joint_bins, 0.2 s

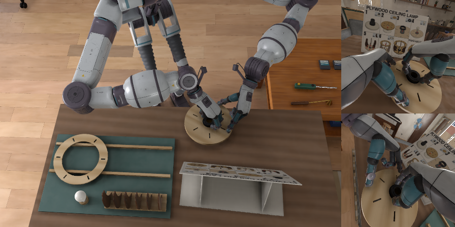R joints 97 44 -76 125 43 -77 60, 646 -39 79, 0 1 -100, 94 34 0, 43, tips 21 26 153, 34 88 155, 9 90 155. L joints 94 56 -79 120 58 -36 71, 660 32 79, -14 -63 -77, -98 21 0, 85, tips 22 13 152, 22 -130 153, 8 -54 93. Torso joints 393. Base. Camera 1276 -447 1394, -48 17 -86, 40 91 -4

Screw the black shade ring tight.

126 117 128 129 113 92 174 59 128 128 128 128 128 128 128 128 128 128 128 128 128 128 128 128 182 128 128 128 128 128 128 128 128 128 128 128 128 128
